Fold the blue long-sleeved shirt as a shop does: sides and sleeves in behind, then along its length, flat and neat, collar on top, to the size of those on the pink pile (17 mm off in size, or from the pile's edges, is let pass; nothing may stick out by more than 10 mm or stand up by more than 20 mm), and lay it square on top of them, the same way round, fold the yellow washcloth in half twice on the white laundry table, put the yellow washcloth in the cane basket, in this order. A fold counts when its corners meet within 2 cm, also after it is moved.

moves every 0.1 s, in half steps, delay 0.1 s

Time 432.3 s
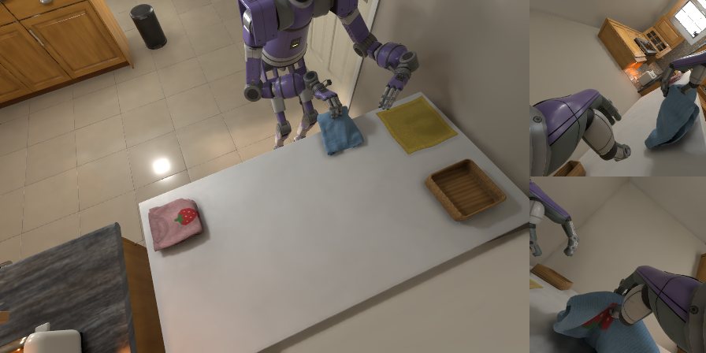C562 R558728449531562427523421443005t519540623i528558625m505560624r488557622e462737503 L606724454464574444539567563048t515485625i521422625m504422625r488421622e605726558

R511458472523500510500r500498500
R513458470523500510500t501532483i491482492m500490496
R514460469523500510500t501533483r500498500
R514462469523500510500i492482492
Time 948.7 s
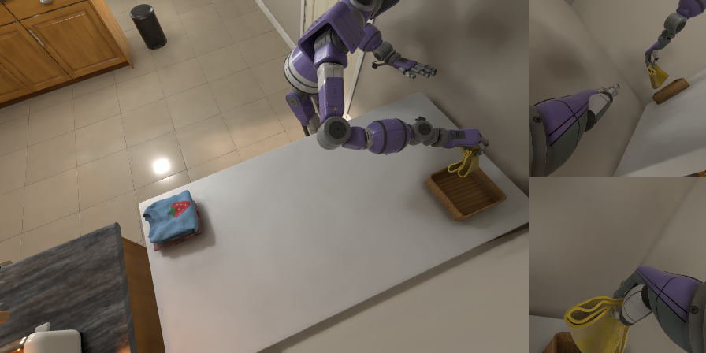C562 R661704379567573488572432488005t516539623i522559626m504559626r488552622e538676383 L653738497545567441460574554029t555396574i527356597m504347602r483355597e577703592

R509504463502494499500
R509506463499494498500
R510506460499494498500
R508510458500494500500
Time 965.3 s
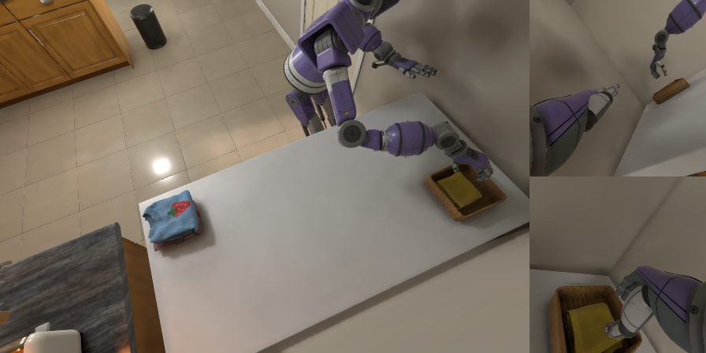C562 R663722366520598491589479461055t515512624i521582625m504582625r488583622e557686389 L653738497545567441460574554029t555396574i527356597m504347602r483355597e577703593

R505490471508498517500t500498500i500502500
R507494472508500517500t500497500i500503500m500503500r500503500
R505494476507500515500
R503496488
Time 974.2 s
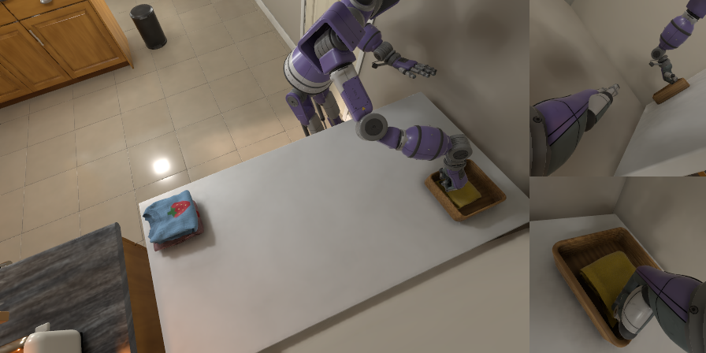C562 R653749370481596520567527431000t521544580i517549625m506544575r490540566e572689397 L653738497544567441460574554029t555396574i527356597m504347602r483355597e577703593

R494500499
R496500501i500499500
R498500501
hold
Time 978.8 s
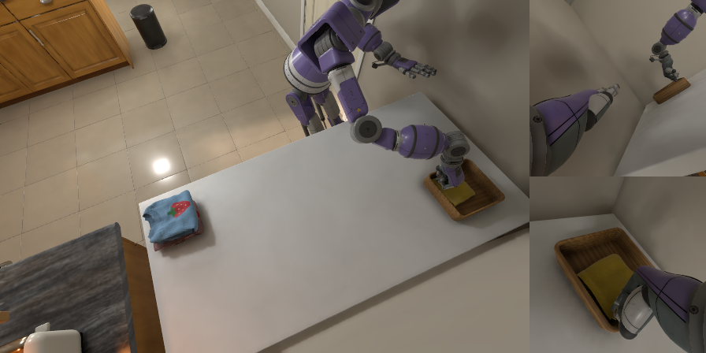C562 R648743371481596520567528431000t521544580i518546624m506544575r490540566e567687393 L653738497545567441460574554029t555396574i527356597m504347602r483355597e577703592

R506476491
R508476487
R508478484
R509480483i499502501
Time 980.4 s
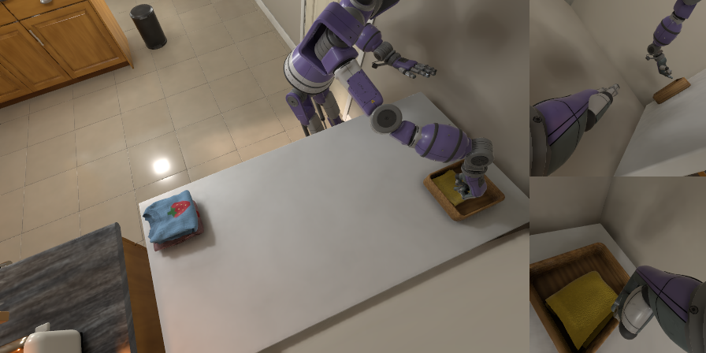C562 R655734356481596520567528431000t521544580i517547624m506544575r490540566e581677395 L653738497545567441460574554029t555396574i527356597m504347602r483355597e577703592

hold
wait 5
R504500502499500498500
R509500506496498495500
R512502506492496493500
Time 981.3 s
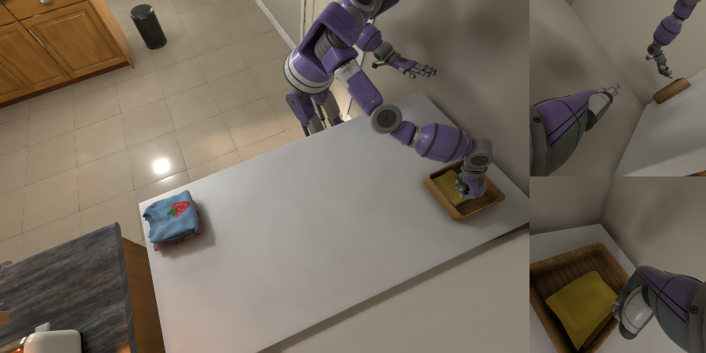C562 R656735356482596519567527431000t521544580i517547624m506544575r490540566e580678395 L653738497544567441460574554029t555396574i527356597m504347602r483355597e577703592

R512502506491498492500
R515504506491498492500
R516506508490496490500
R517506509490496487500
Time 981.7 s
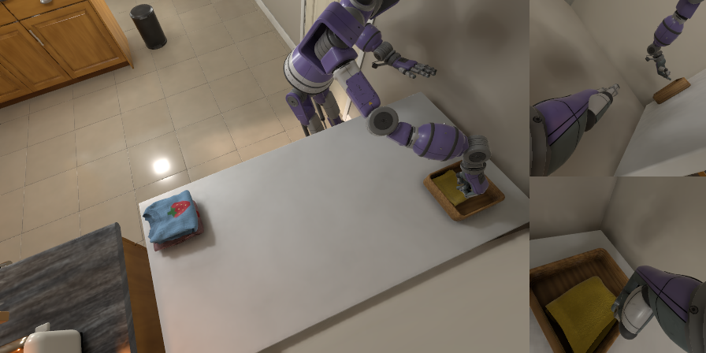C562 R659735357487598512570518431000t521544580i517547624m506544575r490540566e578681395 L653738497544567441460574554029t555396574i527356597m504347602r483355597e577703592

R516508508490496490500
R516508508490496490500
R517510509489496488500
R516512508489496488500
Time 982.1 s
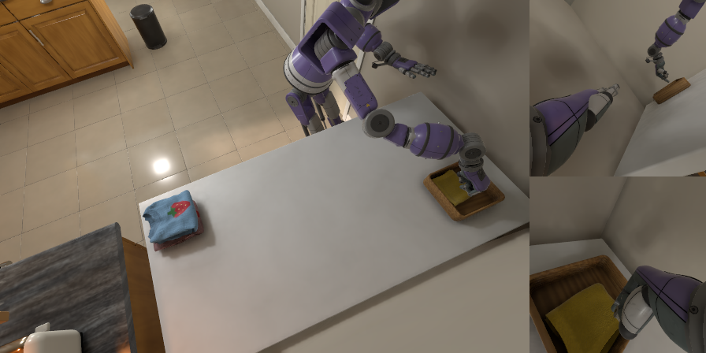C562 R664737359496600503573505432000t521544580i517547624m506544575r490540566e575684396 L653738497544567441460574554029t555396574i527356597m504347602r483355597e577703593

R515512506490494487500
R513516508490494487500
R512516506490496487500
R512520506492496489500
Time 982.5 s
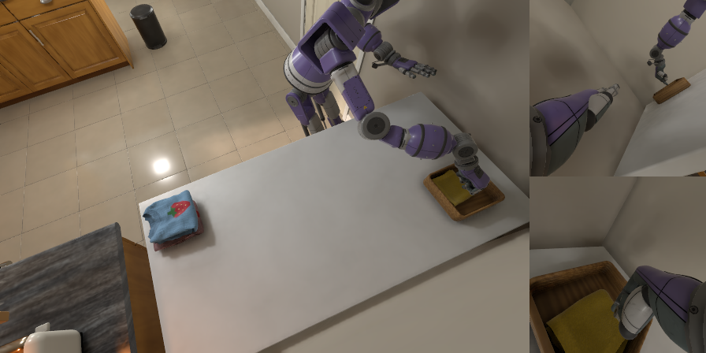C562 R667740360505600496576493435000t521544580i517547624m506544575r490540566e573688397 L653738497544567441460574554029t555396574i527356597m504347602r483355597e577703593

R511522504492494489500e492510503
R509526506491494492500
R505524504492496493500
R502524503496498495500
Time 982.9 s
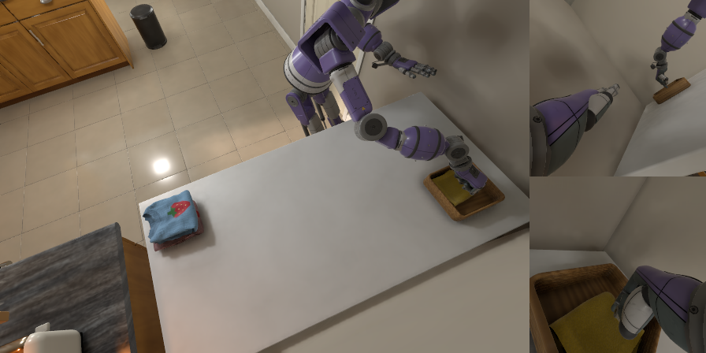C562 R669745361512599490577485439000t521544580i517547624m506544575r490540566e572690398 L653738497545567441460574554029t555396574i527356597m504347602r483355597e577703592

R501524502
R503514500
R504504499
R505500496
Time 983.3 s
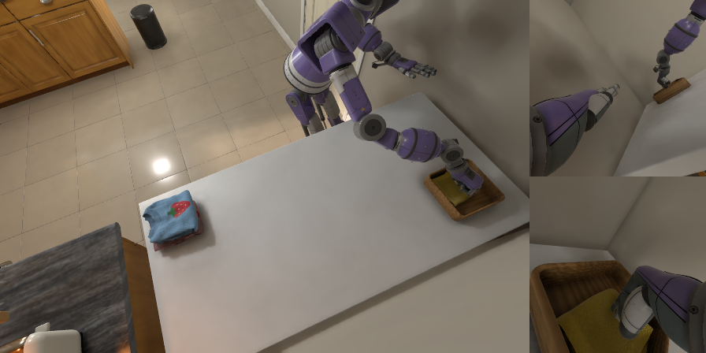C562 R670749361513599489578483439000t521544580i517547624m506544575r490540566e573692399 L653738497545567441460574554029t555396574i527356597m504347602r483355597e577703592

R505500496i500502501
R506500495
R509500496
R509500496
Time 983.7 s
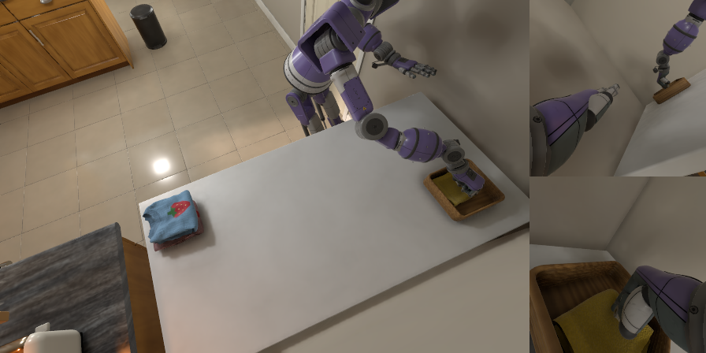C562 R671749360513599489577483439000t521544580i517548624m506544575r490540566e575691400 L653738497545567441460574554029t555396574i527356597m504347602r483355597e577703592

R509500496
R509500496i499501500
R509500496
R509500496
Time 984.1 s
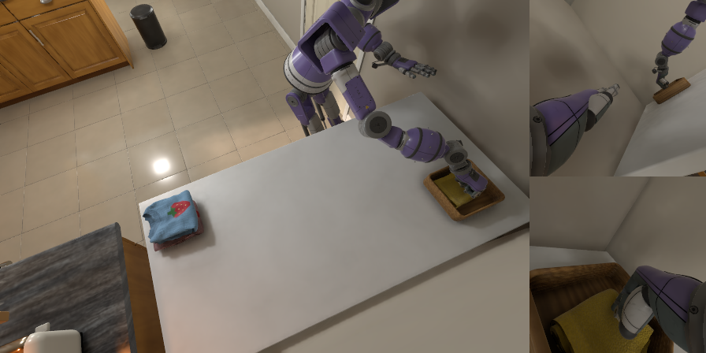C562 R673749359513599489577483439000t521544580i517548624m506544575r490540566e578690401 L653738497545567441460574554029t555396574i527356597m504347602r483355597e577703592

R511500494
R511500494
R509500496
R508500497
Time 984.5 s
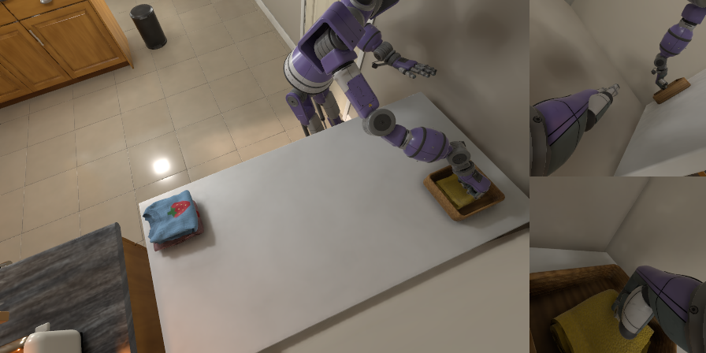C562 R676749358513599490578483439000t521544580i517548624m506544575r490540566e581689403 L653738497545567441460574554029t555396574i527356597m504347602r483355597e577703592

R506500495
R506500495i500499500
R506500498
R504500499
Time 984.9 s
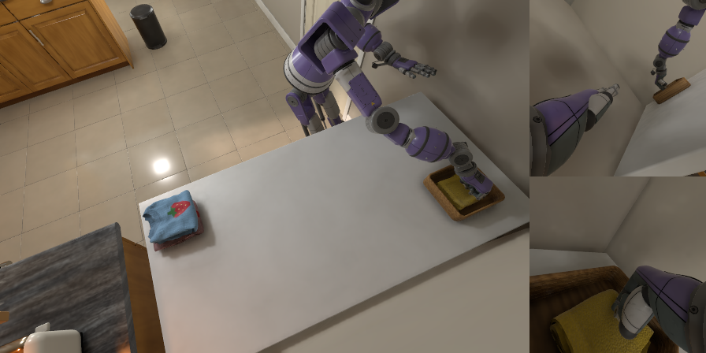C562 R677749358513599489578483439000t521544580i517548625m506544575r490540566e584687404 L653738497545567441460574554029t555396574i527356597m504347602r483355597e577703592

hold
R502500499
Ri500501500
hold
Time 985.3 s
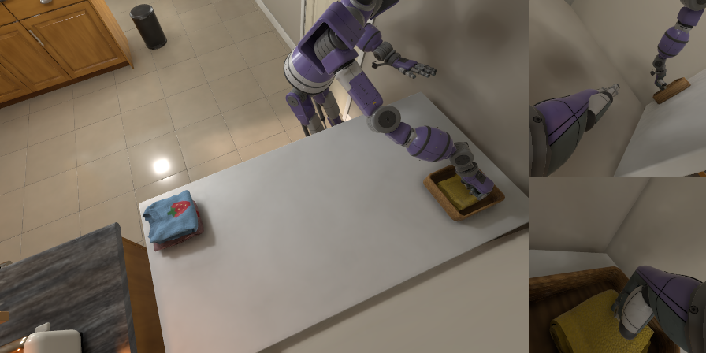C562 R677749357513599489577483439000t521544580i517547624m506544575r490540566e584687404 L653738497545567441460574554029t555396574i527356597m504347602r483355597e577703592

hold
hold
R500478500i500502501
R500454500499500498500
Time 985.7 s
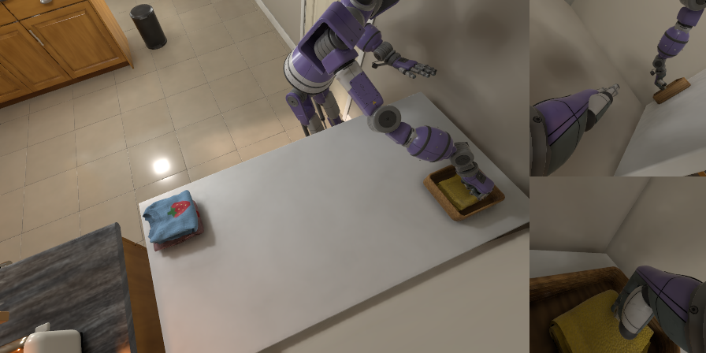C562 R677748357513599489578483439000t521544580i518546624m506544575r490540566e584687403 L653738497544567441460574554029t555396574i527356597m504347602r483355597e577703592

R499442498
R497448500
R484464499500506500500
R470482500500512500500
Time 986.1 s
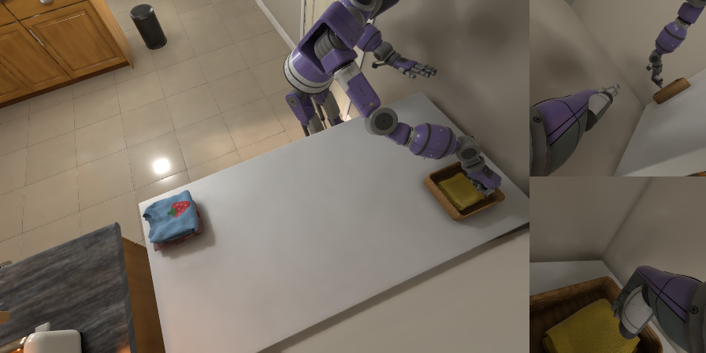C562 R676736357514598488576482438000t521544580i518548625m506544575r490540566e579686399 L653738497544567441460574554029t555396574i527356597m504347602r483355597e577703592

R463492501500514500500
R464492499500512500500e464504482
R479496499500508500500
hold
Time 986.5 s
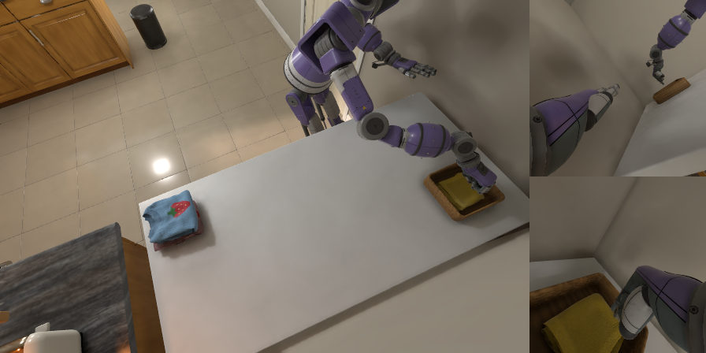C562 R669734357513598487570481431000t521544580i518548625m506544575r490540566e572687396 L653738497544567441460574554029t555396574i527356597m504347602r483355597e577703593

hold
hold
R468496507503512500500
R433494514503526500500
